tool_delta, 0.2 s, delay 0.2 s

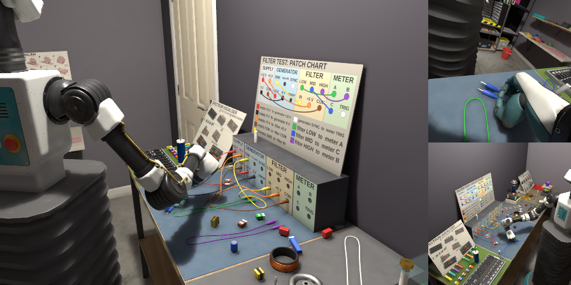R -182 641 1120, -20 95 -25, -94 -12 31, 0, tips 19 38 105, 19 52 108, 7 44 67, -10 41 59, -21 41 54. Base. Camera 637, -1 32 95, 100 3 0

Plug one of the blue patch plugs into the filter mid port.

R502499495513500503500t499502500i500497498m500500500r500500500l500500500 B500500500
